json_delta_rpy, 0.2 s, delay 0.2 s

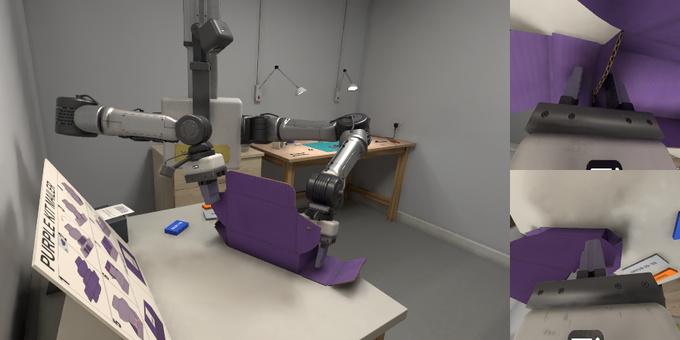R 536 58 152, 19 25 -95, -56 -76 -32, 0. L 602 303 20, 24 -18 -95, -59 -80 0, 40. Base. Camera 1232 89 437, -95 10 -29, 9 99 4

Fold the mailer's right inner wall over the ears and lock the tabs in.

{"right": {"position": {"x": -4.1, "y": 3.2, "z": 0.5}}}
